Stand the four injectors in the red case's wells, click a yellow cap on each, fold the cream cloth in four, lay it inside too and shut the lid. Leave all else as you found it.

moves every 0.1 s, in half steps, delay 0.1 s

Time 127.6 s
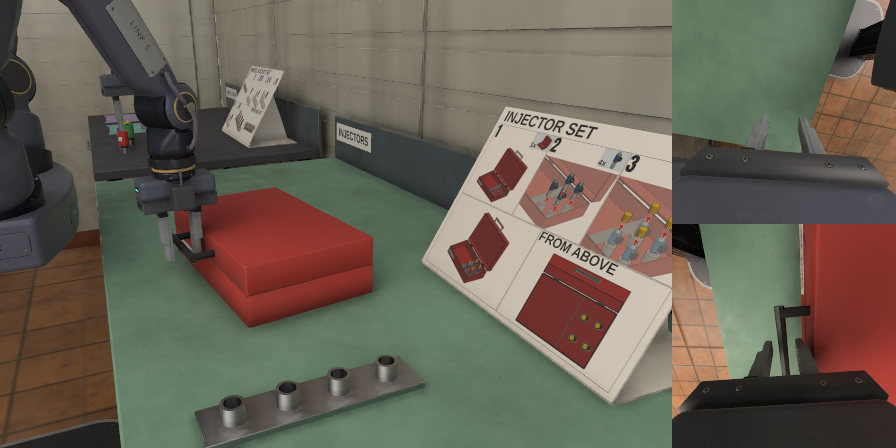C519 R441586451500600500585500552032e419462413 L377557584500600500415500447041e320447565

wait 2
R498472498
R498444498
R496416497
R494404499
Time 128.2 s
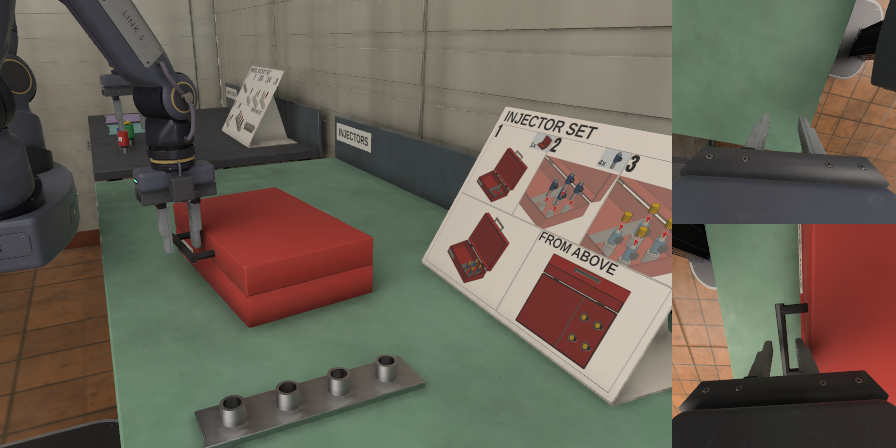C519 R441579450500600500585500552032e410457412 L377557584500600500415500447041e320447565

R492396497
R491398495
R489410494
R491428495
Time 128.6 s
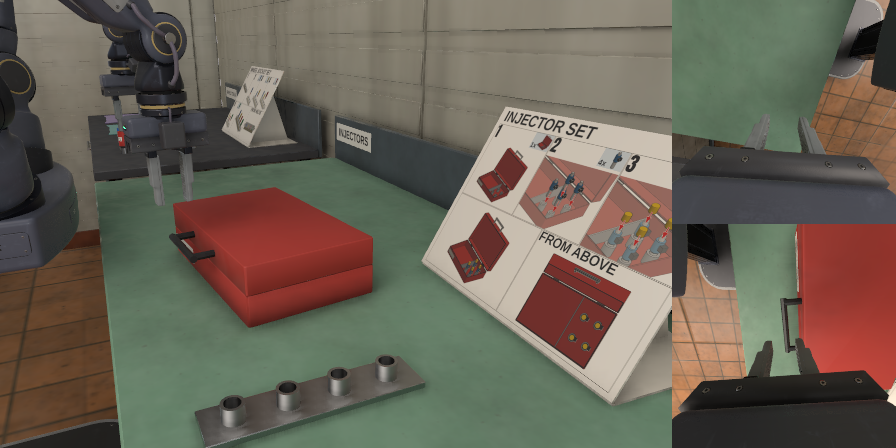C519 R439558450501600500585499552032e390448414 L377557584500600500415500447041e320447565

R494460497
R498484498
hold
hold
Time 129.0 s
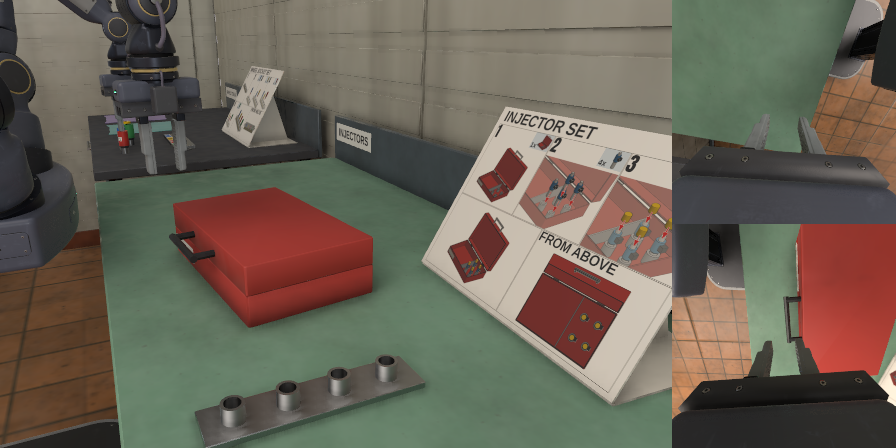C519 R439551450500600500585500552032e385446415 L377557584500600500415500447041e320447565

hold
hold
hold
R498502498
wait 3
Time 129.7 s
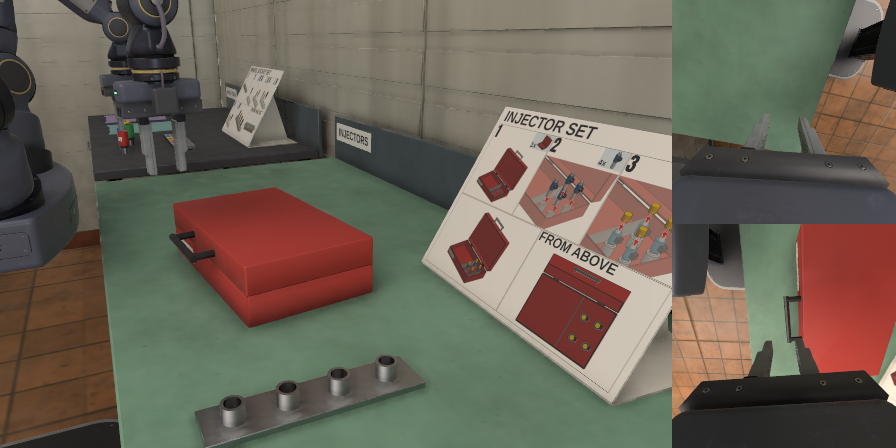C519 R439551449500600500585500552032e386446415 L377557584500600500415500447041e320447565

hold
hold
hold
hold
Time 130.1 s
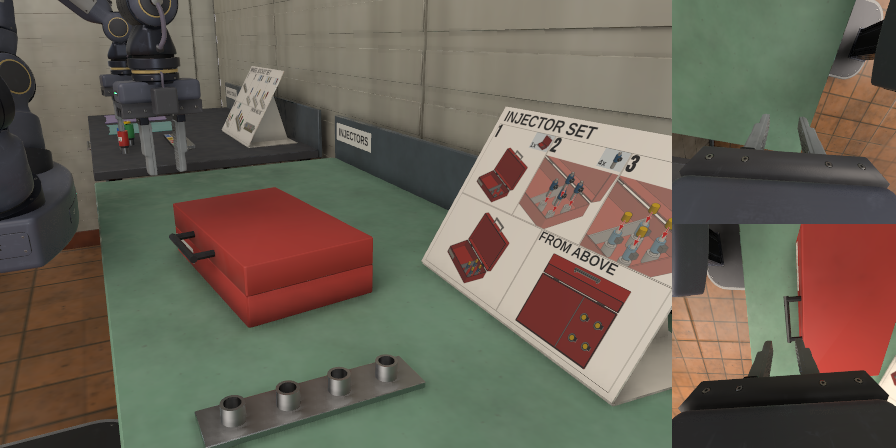C519 R439551449500600500585500552032e386446415 L377557584500600500415500447041e320447565

hold
hold
hold
hold
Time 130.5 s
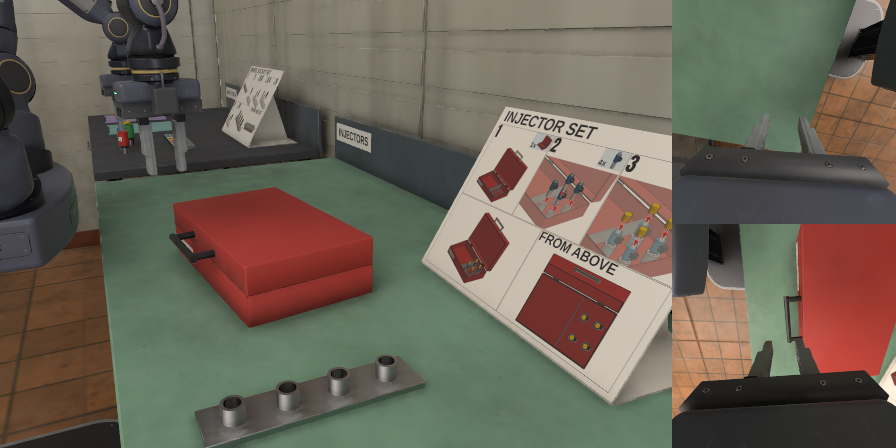C519 R439551449500600500585500552032e386446415 L377557584500600500415500447041e320447565

done
